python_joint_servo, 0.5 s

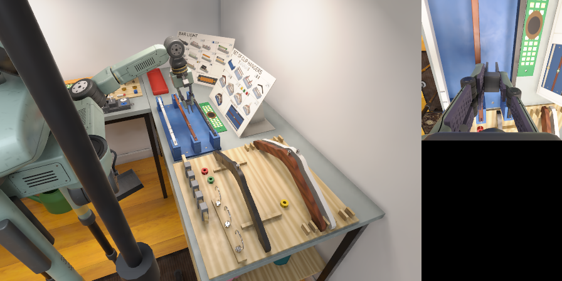R joints -94 101 72 91 77 100 91, 610 380 151, 13 -1 -99, 99 -4 13, 21. Torso joints 603. Base. Camera 376 -520 681, 27 73 -63, 93 -37 -3
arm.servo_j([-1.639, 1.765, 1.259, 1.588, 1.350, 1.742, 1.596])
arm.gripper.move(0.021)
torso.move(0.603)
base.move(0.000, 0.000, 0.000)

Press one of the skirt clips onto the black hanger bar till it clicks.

arm.servo_j([-1.476, 1.750, 1.312, 1.118, 1.443, 1.690, 1.922])
arm.gripper.move(0.000)
